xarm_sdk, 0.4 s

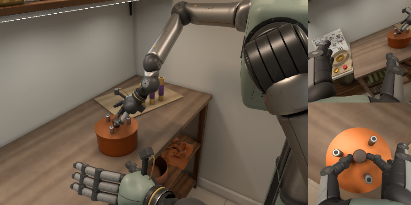R 598 -58 135, 61 15 -78, 34 -94 8, 29, tips 0 -24 144, 23 89 140, 0 23 146, -23 77 145. L 391 379 307, 91 -38 -16, -41 -82 -39, 126, tips 0 76 145, 23 -74 147, 0 -74 147, -23 -74 147. Base. Camera 151 740 722, 29 -83 -48, -94 -33 1
right.set_servo_cartesian([598.1, -58.2, 135.4, 173.9, -38.5, 23.9])
right.set_gripper_position(196)
right.move_thumb(0.0, -24.0, 143.7)
right.move_index(23.0, 89.0, 140.0)
right.move_middle(0.0, 22.8, 146.5)
right.move_ring(-23.0, 77.4, 144.9)
left.set_servo_cartesian([391.1, 378.8, 306.9, -111.7, -65.1, -92.7])
left.set_gripper_position(850)
left.move_thumb(0.0, 75.8, 144.9)
left.move_index(23.0, -74.1, 146.5)
left.move_middle(0.0, -74.1, 146.5)
left.move_ring(-23.0, -74.1, 146.5)
base.move(0.0, 0.0, 0.0)

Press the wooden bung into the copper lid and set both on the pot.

right.set_servo_cartesian([598.1, -58.6, 133.3, 173.9, -38.4, 24.0])
right.set_gripper_position(244)
right.move_thumb(0.0, -30.1, 143.8)
right.move_index(23.0, 92.0, 137.5)
right.move_middle(0.0, 28.2, 145.8)
right.move_ring(-23.0, 82.9, 141.9)
left.set_servo_cartesian([391.3, 378.9, 306.9, -111.7, -65.0, -92.7])
base.move(0.1, -0.1, 0.0)
